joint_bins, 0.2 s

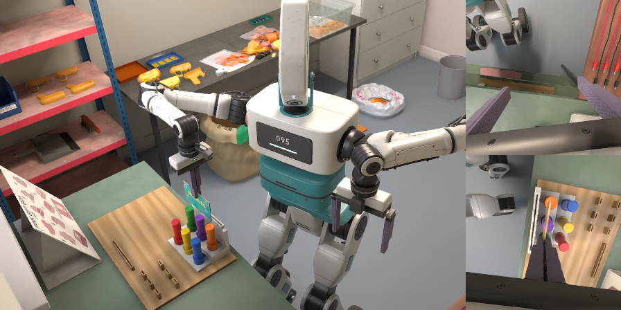R joints 114 54 -93 124 -71 95 -5, 352 -206 233, 2 -1 -100, 97 -24 2, 2. L joints 9 119 14 128 -53 89 -141, 289 333 285, 0 0 -100, 0 100 0, 128. Torso joints 316. Base. Camera 1161 690 1259, -60 -53 -60, -61 79 -9

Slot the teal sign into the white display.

127 125 125 140 127 120 141 0 128 128 128 128 128 128 128 255 128 128 128 128
